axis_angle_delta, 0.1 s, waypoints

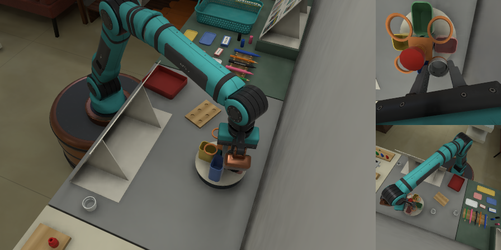R 878 -179 158, -1 0 -100, 88 47 -1, 39. Base. Camera 1049 -690 932, -35 52 -78, 81 58 3

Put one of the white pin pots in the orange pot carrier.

position: 0.0 0.0 0.0; rotation: -0.34 -0.94 0.01 0.8; gripper: 4.9
base: 0.0 0.0 0.0
